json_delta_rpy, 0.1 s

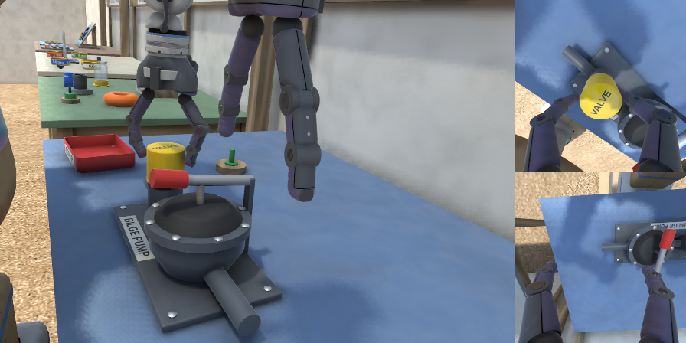R 334 -227 221, 0 0 -100, 0 100 0, 126, tips 0 -74 146, 0 74 147. L 321 78 114, 0 0 -100, 78 -63 0, 66, tips 0 41 146, 0 -41 147. Base. Camera 210 -495 305, 40 85 -34, 91 -39 10

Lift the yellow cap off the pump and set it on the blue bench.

{"left": {"rotation": {"roll": -0.2, "pitch": 0.0, "yaw": -11.3}}}
